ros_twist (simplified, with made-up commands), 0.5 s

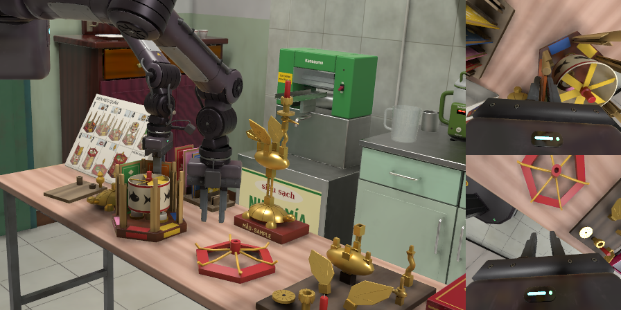R 460 -281 931, 0 0 -100, 93 -37 0, 26. L 425 160 883, 0 0 -100, -48 -88 0, 14. Base. Camera 129 -1418 1392, 30 92 -26, 95 -30 4

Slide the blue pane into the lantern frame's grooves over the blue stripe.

right_twist: {linear: {x: 0.000, y: 0.000, z: 0.000}, angular: {x: 0.00, y: 0.00, z: 0.00}}
right_gripper: {position: 0.026}
left_twist: {linear: {x: 0.000, y: 0.001, z: 0.026}, angular: {x: 0.00, y: 0.00, z: 0.00}}
left_gripper: {position: 0.014}
cmd_vel: {linear: {x: 0.000, y: 0.000}, angular: {z: 0.000}}
